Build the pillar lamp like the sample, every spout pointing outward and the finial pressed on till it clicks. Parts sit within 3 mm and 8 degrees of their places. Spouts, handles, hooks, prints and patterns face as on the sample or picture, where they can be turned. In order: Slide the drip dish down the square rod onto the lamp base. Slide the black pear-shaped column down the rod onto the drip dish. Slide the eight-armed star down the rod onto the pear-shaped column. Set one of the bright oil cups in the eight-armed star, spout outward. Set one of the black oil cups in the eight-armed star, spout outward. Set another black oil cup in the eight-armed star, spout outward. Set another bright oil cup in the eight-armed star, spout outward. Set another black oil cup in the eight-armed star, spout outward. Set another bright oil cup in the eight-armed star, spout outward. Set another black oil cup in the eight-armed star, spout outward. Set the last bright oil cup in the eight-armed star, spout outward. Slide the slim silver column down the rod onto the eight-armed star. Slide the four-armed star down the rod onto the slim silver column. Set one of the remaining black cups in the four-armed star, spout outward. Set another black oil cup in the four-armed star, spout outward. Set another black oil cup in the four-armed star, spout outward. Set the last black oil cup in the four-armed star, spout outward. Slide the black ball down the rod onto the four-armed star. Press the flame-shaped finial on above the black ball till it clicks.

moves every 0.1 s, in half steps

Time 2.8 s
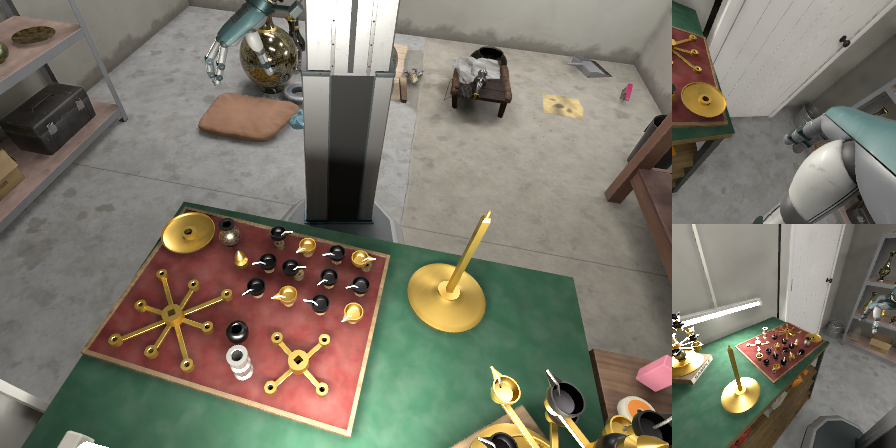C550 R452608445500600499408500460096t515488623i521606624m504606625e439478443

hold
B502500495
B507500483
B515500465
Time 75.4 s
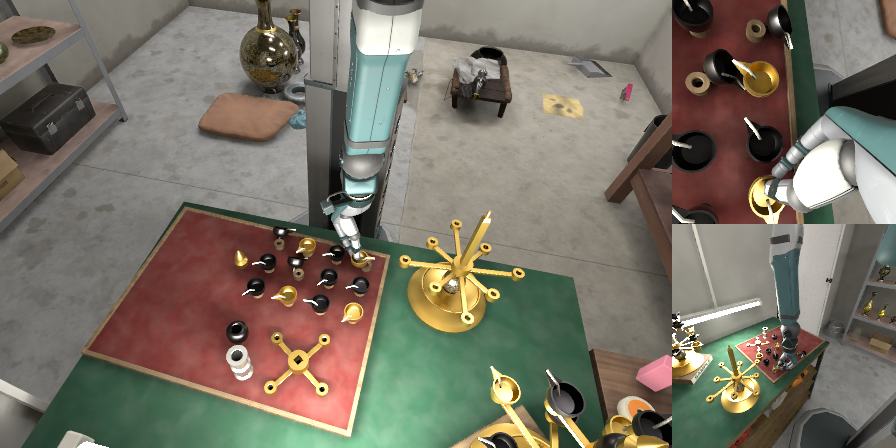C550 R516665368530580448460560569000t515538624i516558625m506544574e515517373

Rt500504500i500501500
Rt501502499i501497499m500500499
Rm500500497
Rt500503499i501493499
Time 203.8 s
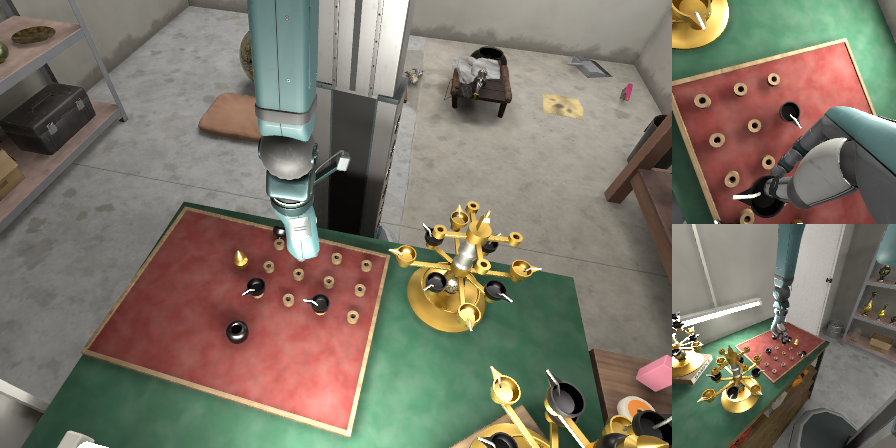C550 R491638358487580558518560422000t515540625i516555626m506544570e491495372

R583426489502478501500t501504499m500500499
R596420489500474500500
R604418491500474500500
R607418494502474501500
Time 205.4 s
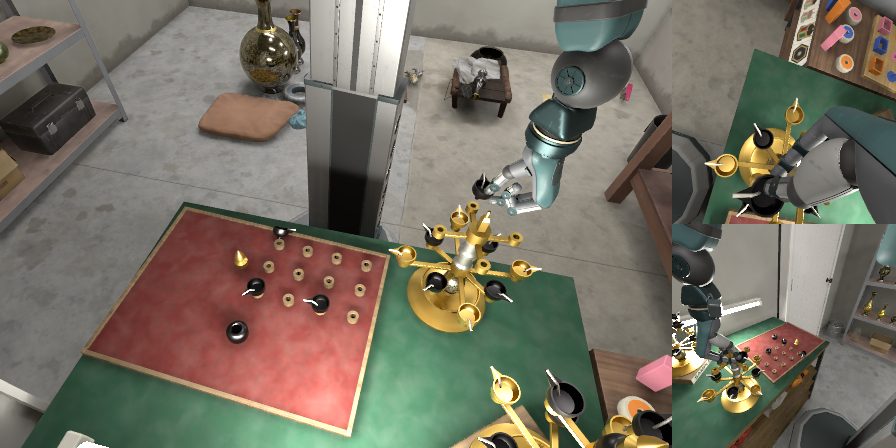C550 R569610359453579539561561449000t515540625i516555626m506544569e549474388

R500522500
hold
hold
hold
hold
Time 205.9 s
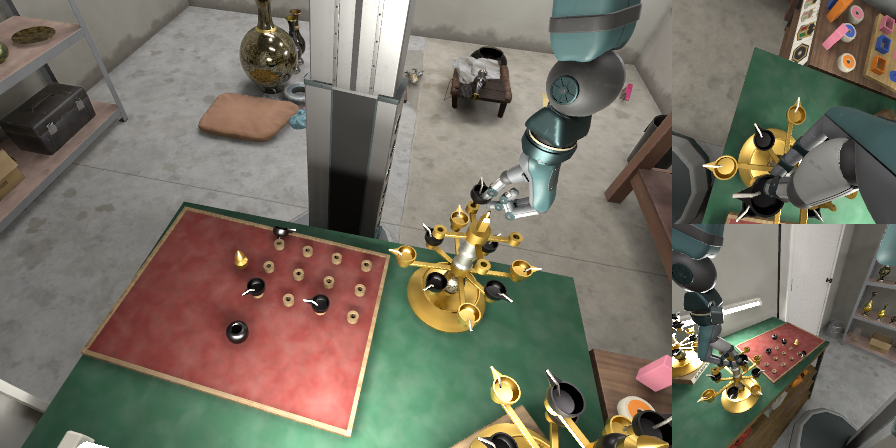C550 R569612359454580538561560449000t515540625i516555626m506544569e550476387

hold
R498498499
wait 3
R500504500
R498510499
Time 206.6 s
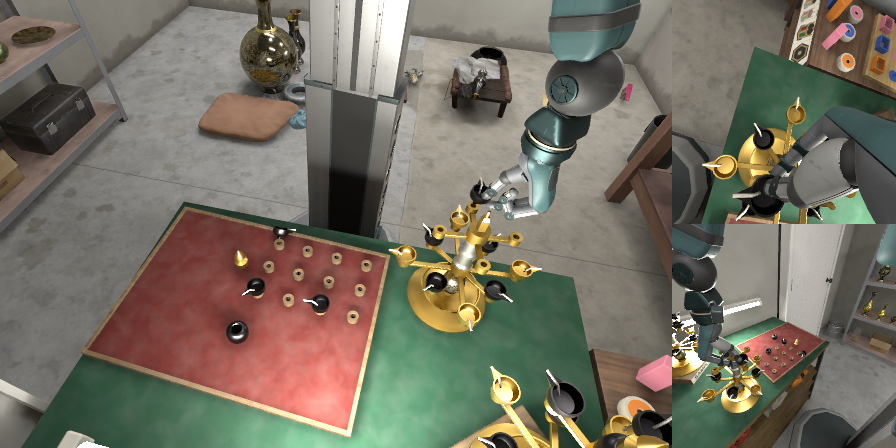C550 R568612359454580538561560449000t515540625i516555626m506544569e549476387

R498514499
R500514500
R503514499500502500500
R503512499500506500500
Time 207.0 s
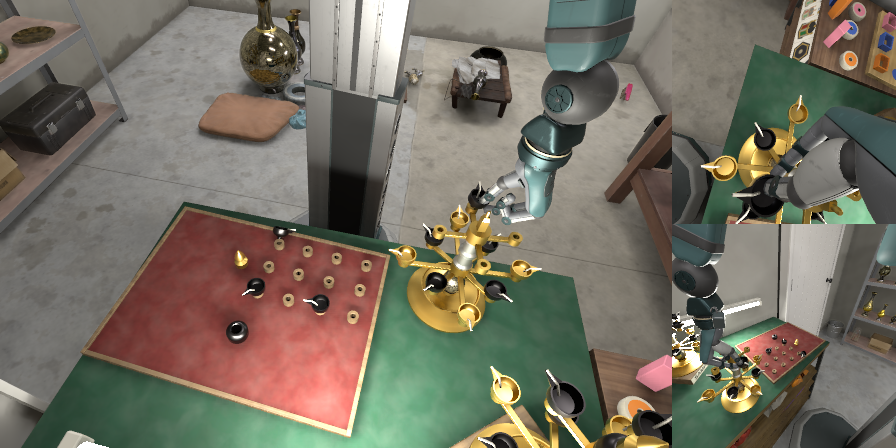C550 R568615359454580539561560449000t515540625i516555626m506544569e550479386

R501508498
hold
hold
hold
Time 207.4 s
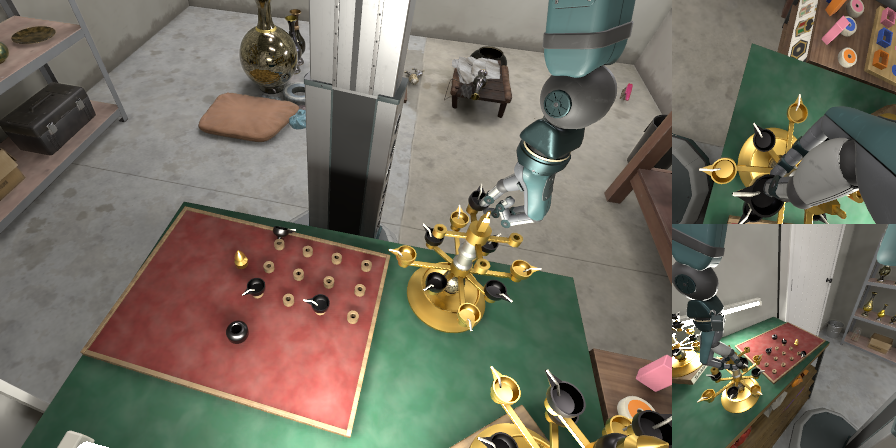C550 R569616359455580540560560448000t516539625i517555626m506544569e550480386

R500500500500496500500
R501500503500492500500
R501500503500490500500
R501500503500490500500
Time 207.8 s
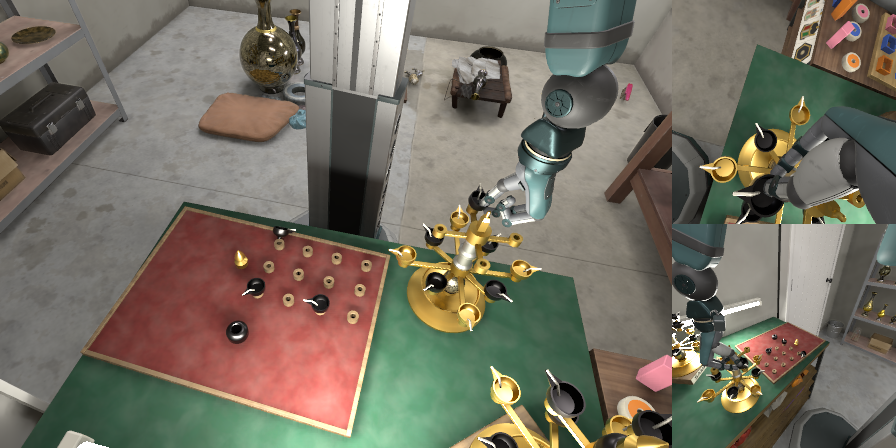C550 R569616359453580537563560451000t516539625i517555626m506544569e550480386

hold
hold
hold
Rt501502499i500498499
Rt500499500i500499500
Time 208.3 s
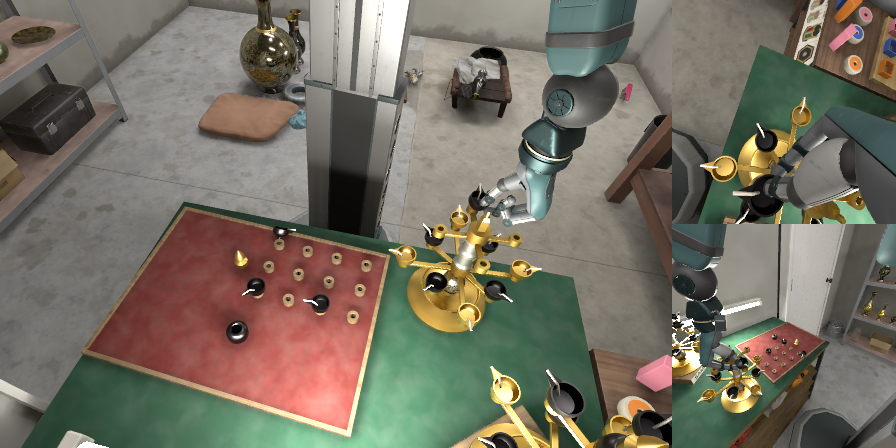C550 R569616359452580537563560452000t516539625i516555626m506544569e550480386

Rt500498500i500502500
Rt500496500i500504500
Rt500493500i499507500m500500501
Rt500493500i499505500m500500502
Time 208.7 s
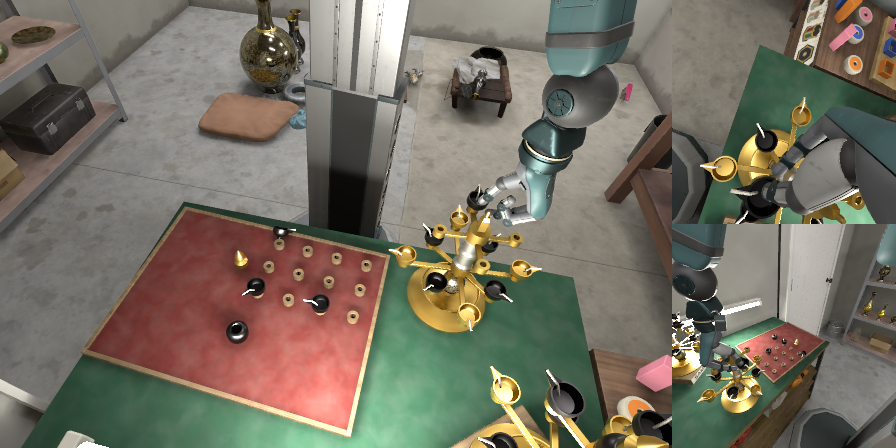C550 R569616359452580537563560452003t515534625i516560626m506544570e550480386

Rt500496500m500499503
Rt500499500m500499503
R500492500t500501500m500500502
R500480500m500501502
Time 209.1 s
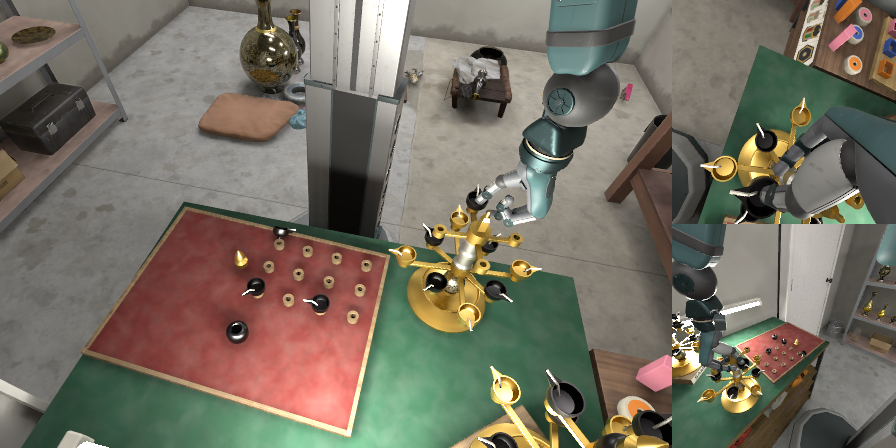C550 R569616359452580537563560452005t515531625i516561626m507543573e550479387

R496462501498500499500
R489444501498502499500
R468430502495506496500
R433426506488514492500
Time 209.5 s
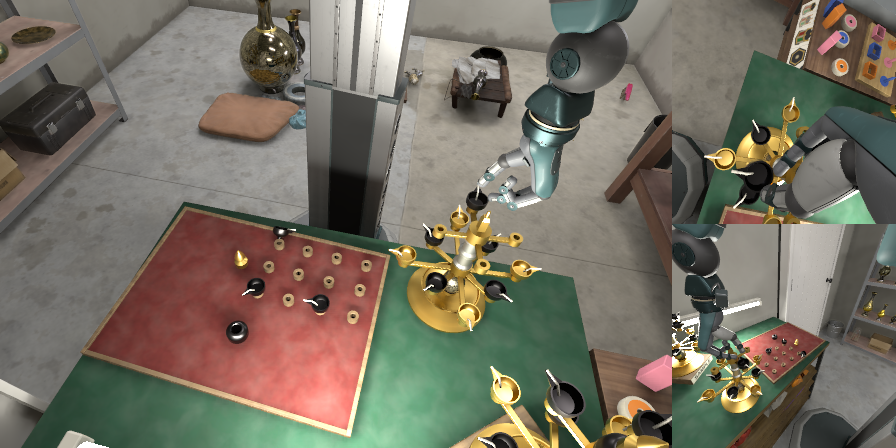C550 R565604359455582535563558448005t515532625i516561626m507544574e547469389

R403446509482520490500
R382484515480524490500
R379522518478526491500
R380546521478528491500
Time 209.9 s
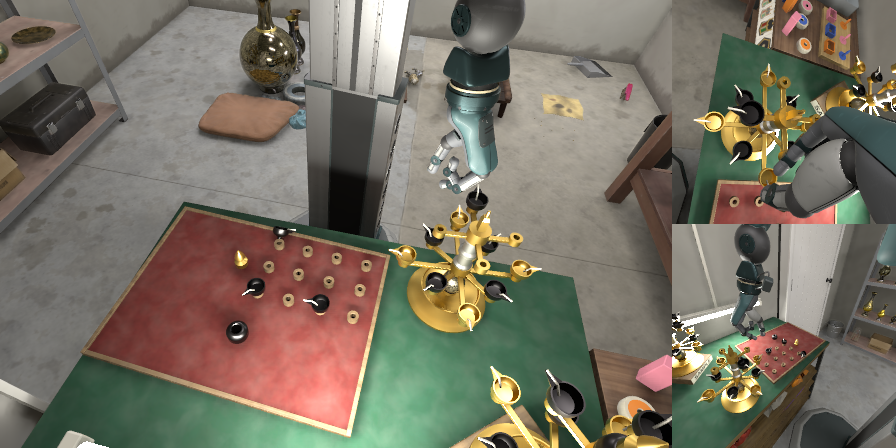C550 R542603362467590529556543430005t515532625i516561626m507544574e534457388

R383558524477530493500
R387562527477530493500
R388564529477530495500
R389566532476530497500
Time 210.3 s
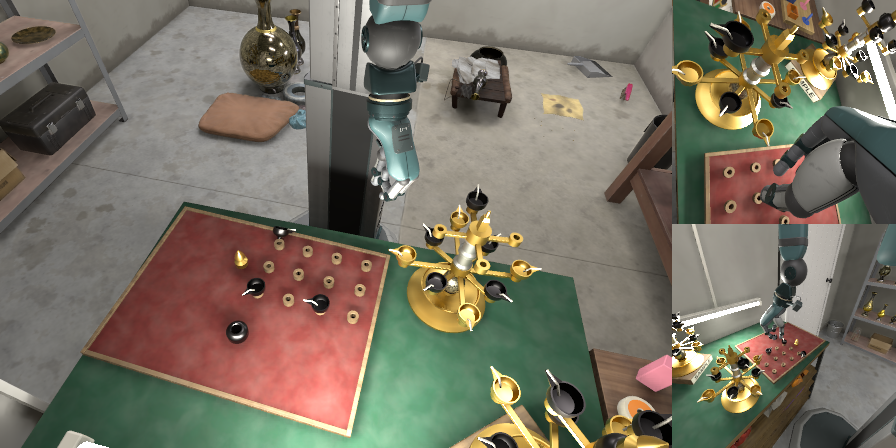C550 R521615368477595520541529413005t515532625i516561626m507544574e520467379

R391570532475530498500
R394574536475532500500
R396576538477534501500
R399578539476534503500
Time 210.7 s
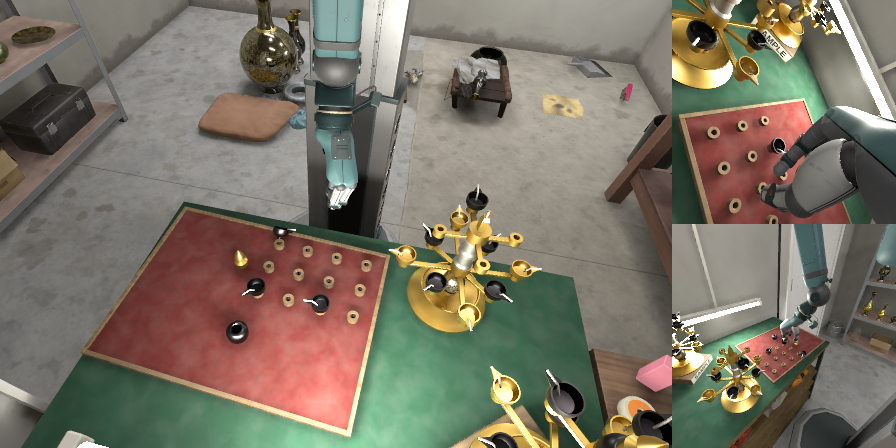C550 R500630374481598509519513403005t515532625i516561626m507544574e502487372

R403582542475534505500
R406586544475534507500
R415582542479532506500
R427576538481528507500
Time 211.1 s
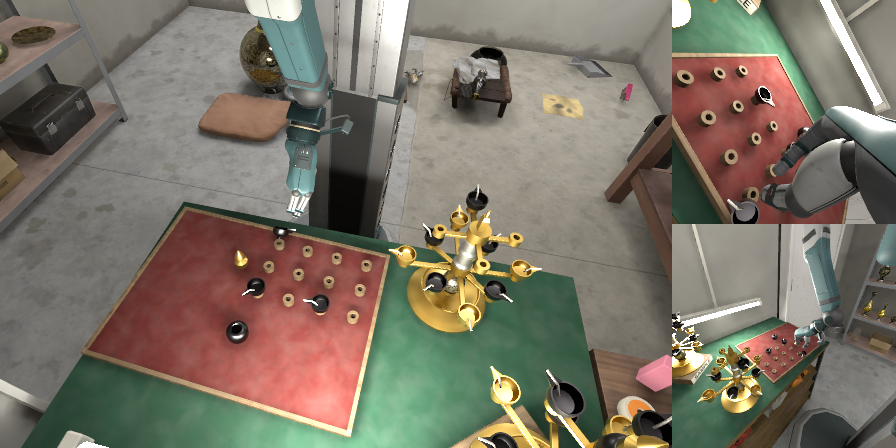C550 R483646382479598499496498400005t515532625i516561626m507544574e482512374

R447564529486522506500
R469550517492512504500
R486530506497504503500
R494514500
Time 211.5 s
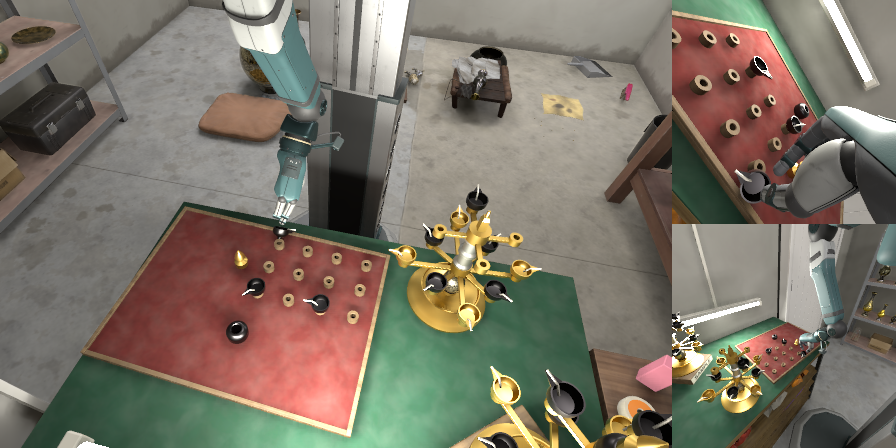C550 R477655385476597495489492401005t515532625i516561626m507544574e474526380

hold
hold
hold
R497508495
R495516488
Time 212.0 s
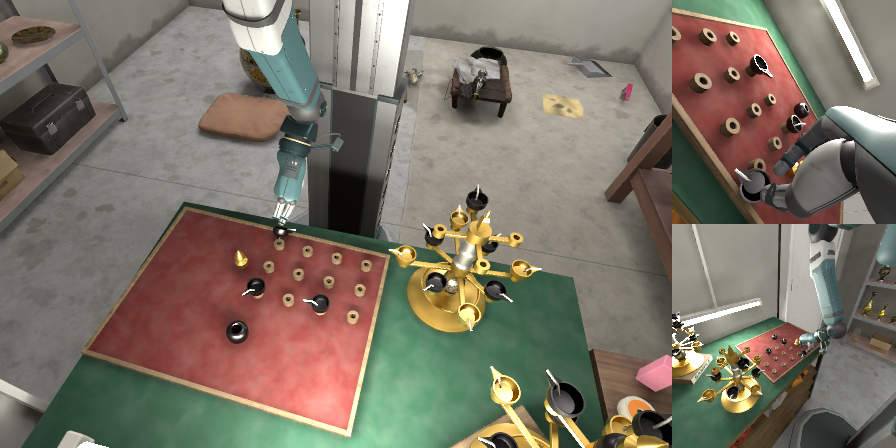C550 R477656385476597495489492401005t515532625i516561626m507544574e474527380

R494520486
R494520486
R495520488
R495518488
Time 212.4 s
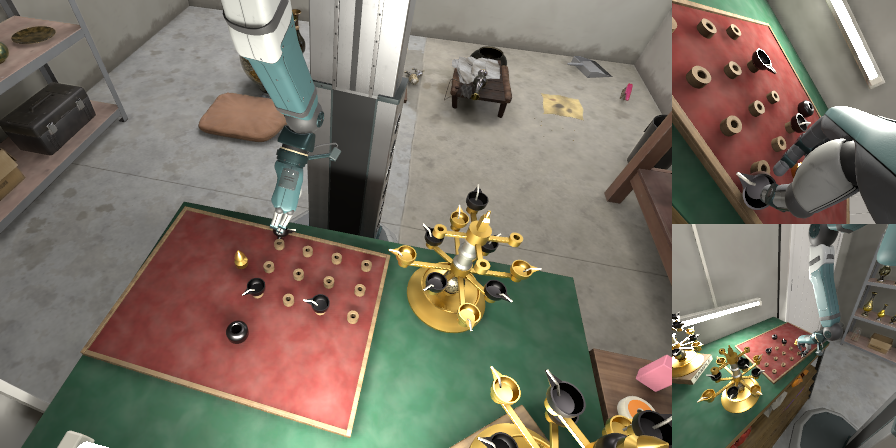C550 R475660382476597495489492401005t515532625i516561626m507544574e475529381

R497516489
R497514491
R498510493
hold
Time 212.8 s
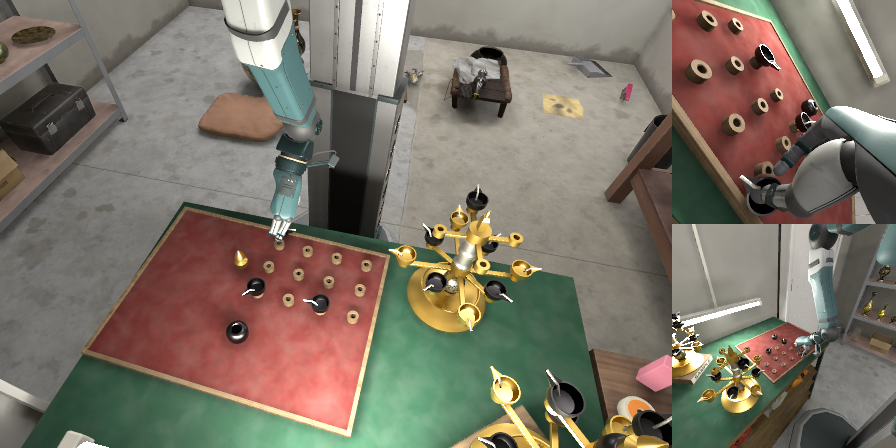C550 R475663380476597495489492401005t515532625i516561626m507544574e475531382

hold
hold
Rt500506500i501495500
hold
Rt500506500i501494500
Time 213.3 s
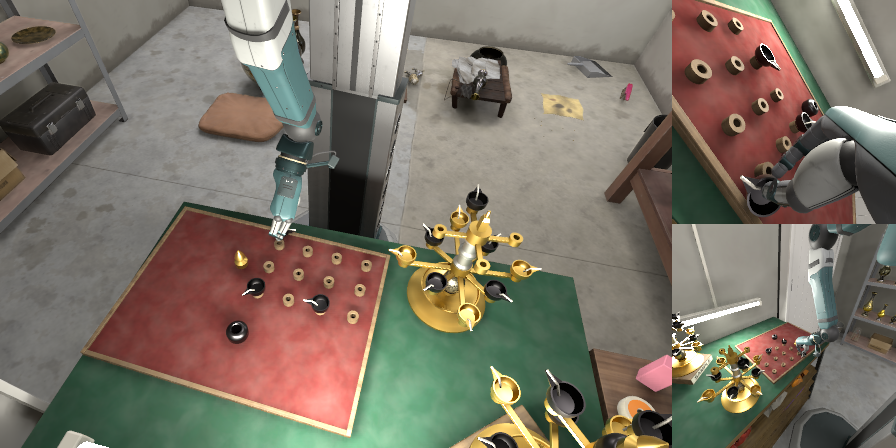C550 R475663380476597495489492401000t515537625i516557626m507544574e475531382

Rt499506500i500494500
Rt499506500i500494500
Rt500504498i500496498m500500499
Rt501503498i501496498m500500498
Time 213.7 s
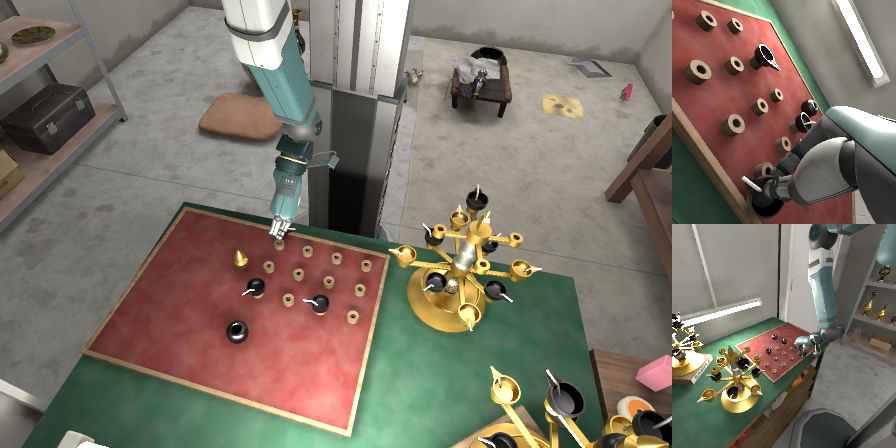C550 R475663380476597495489492401000t515539625i516554626m507544573e475531382

Ri500497498m500500497
Ri500500499m500500497
hold
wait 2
R500494500
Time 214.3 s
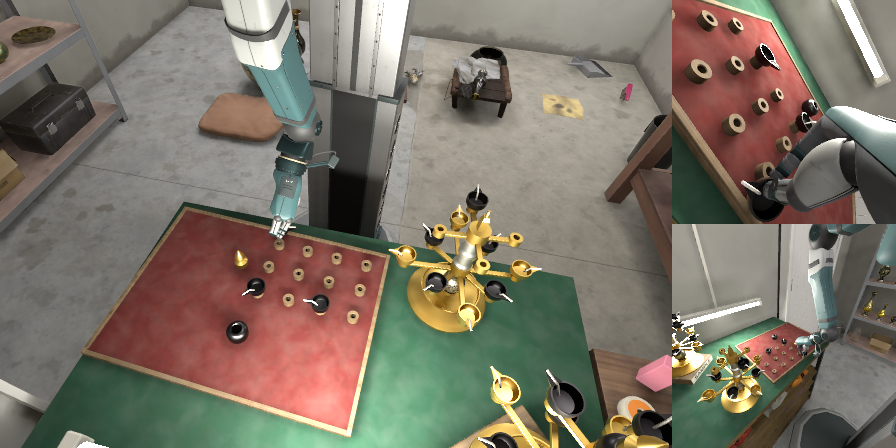C550 R475663380476597495489492401000t515537625i516552626m507544570e475531382

R500486500
R500478500503500499500
R500472500508500496500
R499470497517500493500
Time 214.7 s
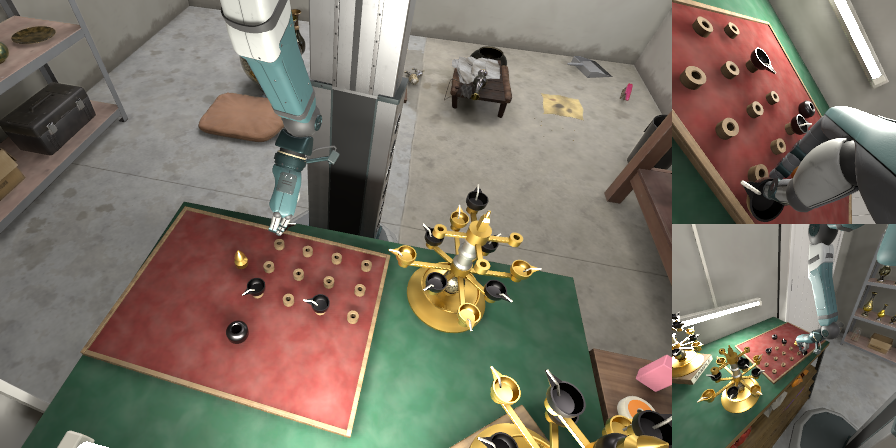C550 R475659380477597497489494401000t515537625i516552626m507544570e474526380

R496470492530500486500
R496470492539500483500
R496470492542500482500
R496470492542500482500
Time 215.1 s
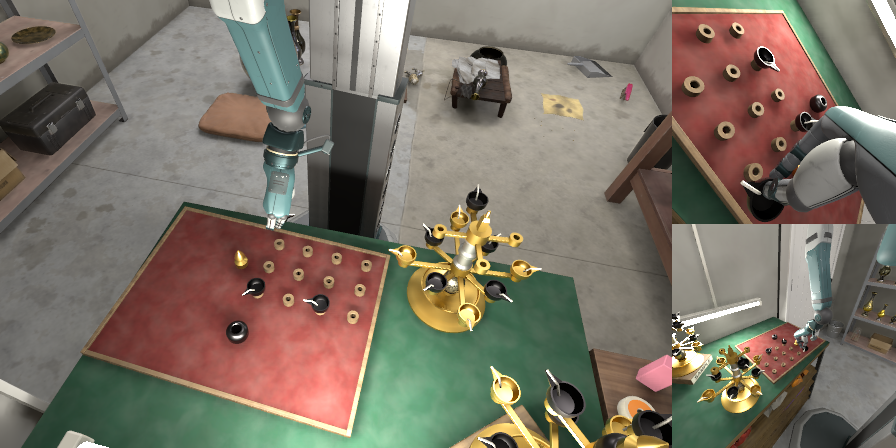C550 R475653379486597520489519402000t515537625i516552626m507544570e473511377

R496472492542500482500
R496472492543500482500
R496474492542500482500
R497476491536500484500
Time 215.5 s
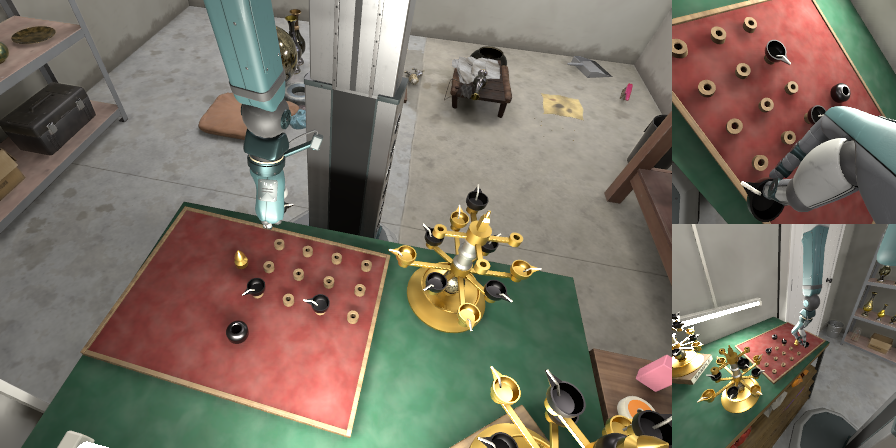C550 R474647379498588548493548412000t515537625i516552626m507544570e473499377

R498480493529500488500
R499486497519500492500
R498494499
hold
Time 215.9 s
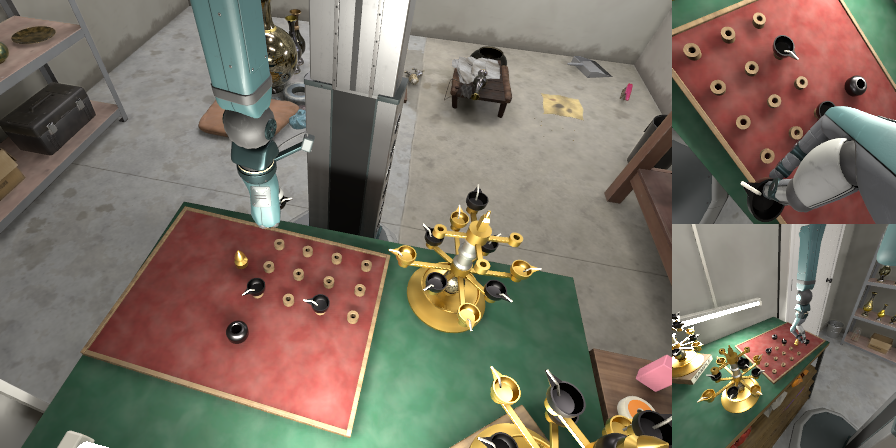C550 R474644379503580560497560420000t515537625i516552626m507544570e473497377

hold
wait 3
R502502501
hold
hold
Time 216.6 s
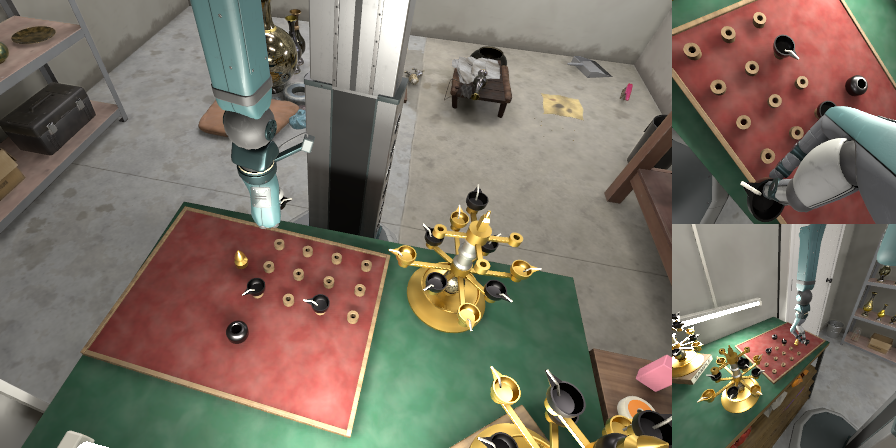C550 R475645379503580560496560420000t515537625i516552626m507544570e473497377

Rt502505499i500501499m500500499
hold
R501498498
R506488495
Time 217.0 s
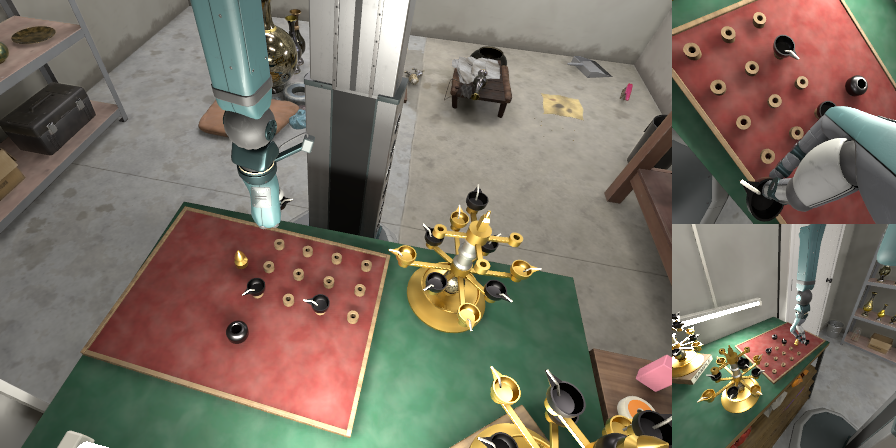C550 R475645379503580560496560420000t516537625i516552626m507544569e473497377

R516474488
R537456476
R558442464
R576432453
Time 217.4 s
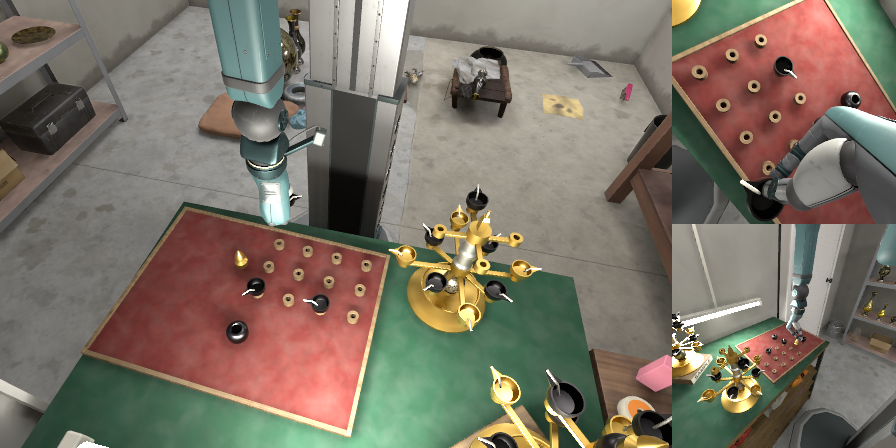C550 R481637374503580560497560420000t516537625i516552626m507544569e480490375

R586428448
R593426446
R597428445502502501500
R601430448
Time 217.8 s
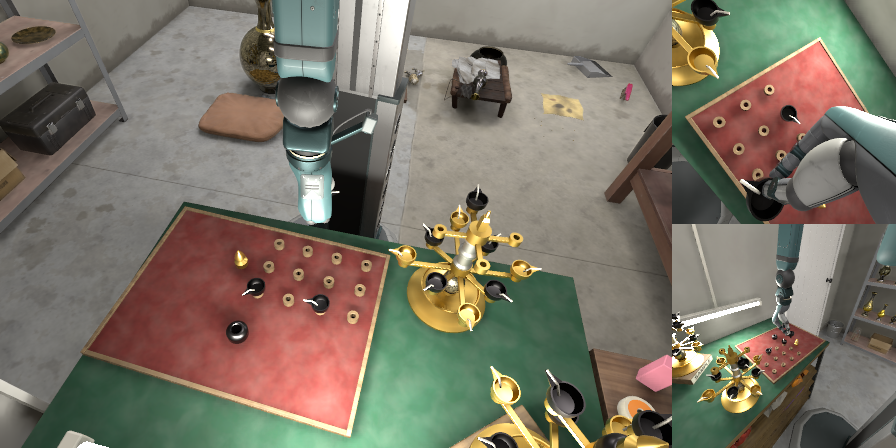C550 R500622363503580560496560420000t516537625i516552626m507544569e498476374

R602434449500504500500
R606436452500504500500
R607438454500506500500
R608442457500506500500
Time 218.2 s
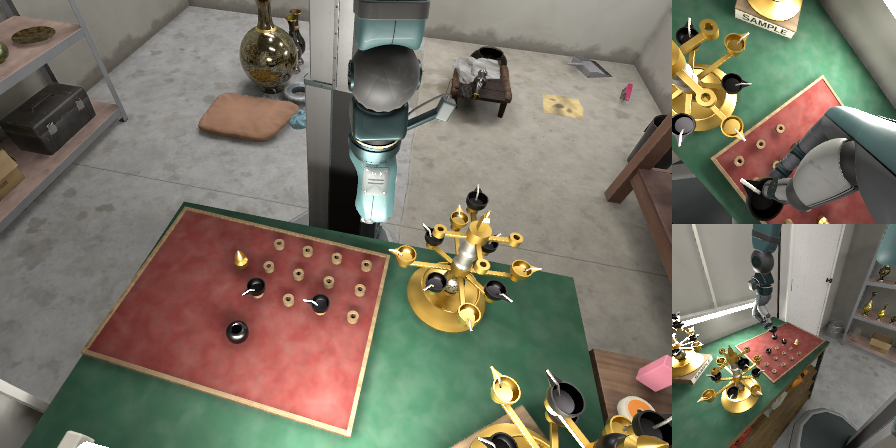C550 R522609353504580560494560420000t516537625i516552626m507544569e514467378

R610444459500506500500
R613446462500506500500
R617448464500508500500
R620458467500510500500
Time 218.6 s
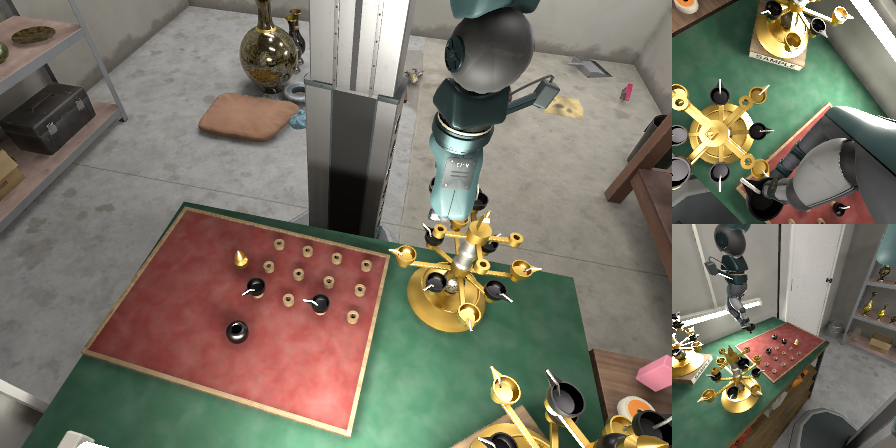C550 R545597346507580560491560421000t516537625i516552626m507544569e527463382

R620474471500510500500
R614512478500510500500
R602550482500508500500
R580574486500508500500
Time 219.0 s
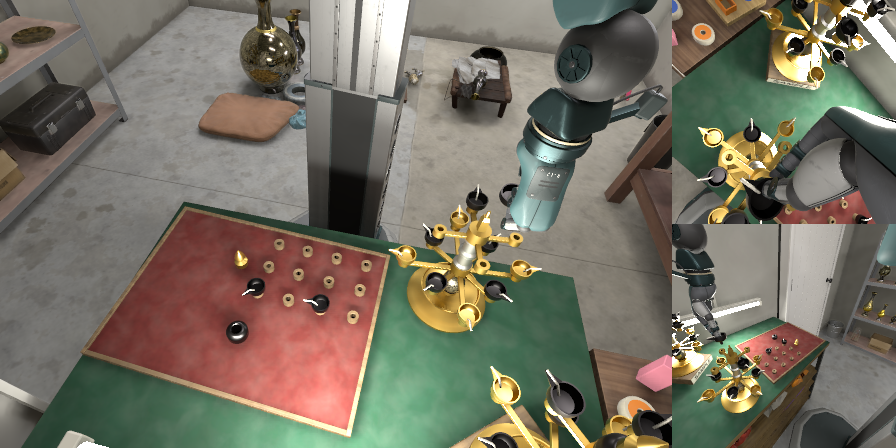C550 R566597341511580559486560422000t516537625i516552626m507544569e540471384

R557578491
R528566496498504499500
R509546499
R498524499
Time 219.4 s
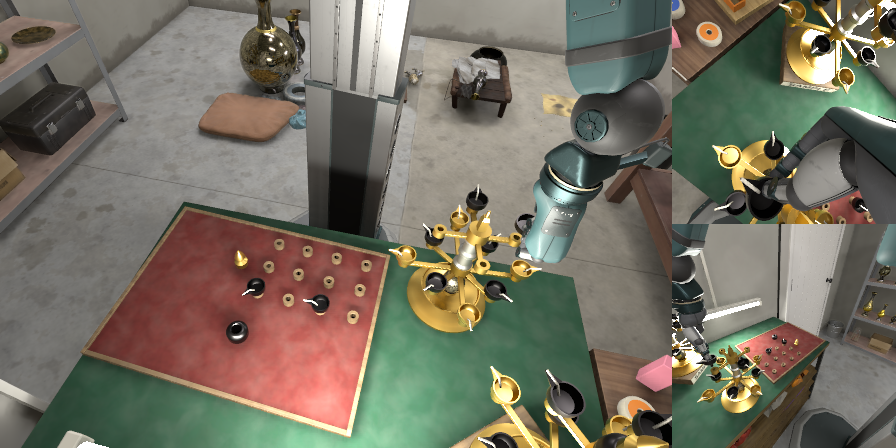C550 R577612340512580559483560422000t516537625i516553626m507544569e545485382

hold
hold
hold
hold
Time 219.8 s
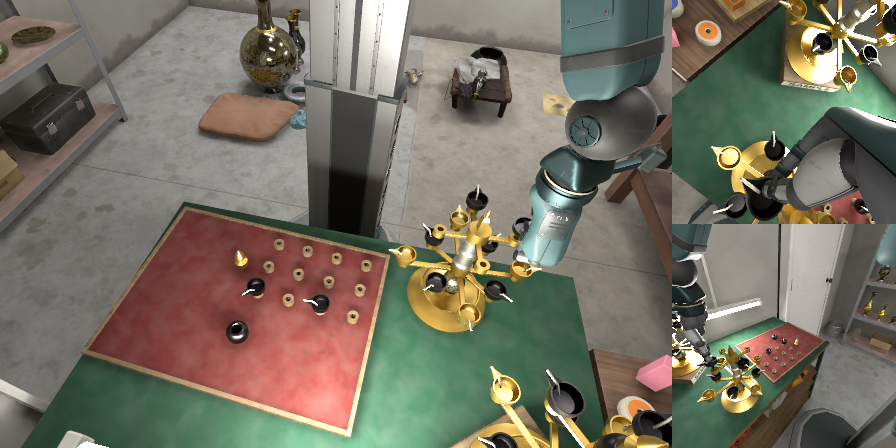C550 R577613340513580559483560422000t516537625i516553626m507544569e545485382

hold
hold
hold
hold
R500502500500492500500
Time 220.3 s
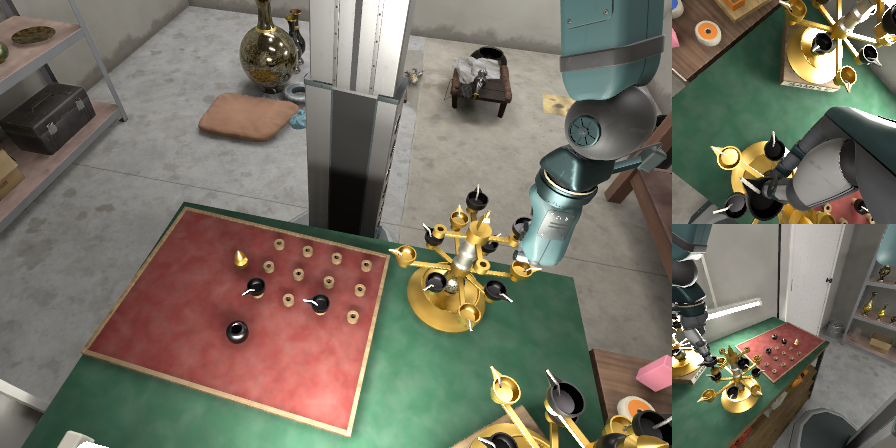C550 R577613340513580559483560422000t516537625i516553626m507544569e545485382

R502506501500488500500
R502512501500490500500
R500514500
R498514499
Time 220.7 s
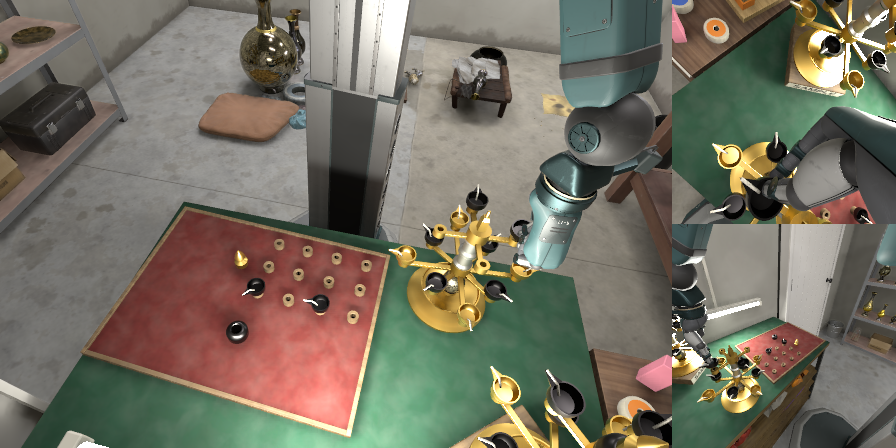C550 R577615340509580559488560421000t516537625i516553626m507544569e545487382

R498514499500502500500
hold
hold
hold
